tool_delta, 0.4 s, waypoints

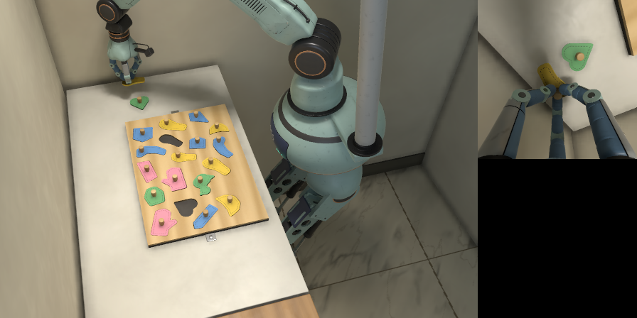R -346 1040 1288, 0 100 0, -75 0 -67, 8, tips 0 -11 146, 10 6 146, -12 7 147. Base. Camera 1103, 0 74 67, 100 0 0

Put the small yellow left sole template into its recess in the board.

R648526489501501544492t500510495i487493492m514492492
